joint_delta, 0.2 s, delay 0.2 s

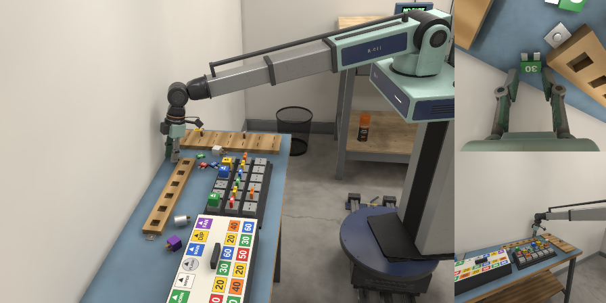R joints -5 81 184 183 7 -68 -26, 913 107 842, 22 13 -97, -50 87 0, 36. Torso joints 701. Base. Camera 709 1254 1588, 0 -84 -54, -100 3 -6

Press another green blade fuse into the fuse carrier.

R500497501501499498500464
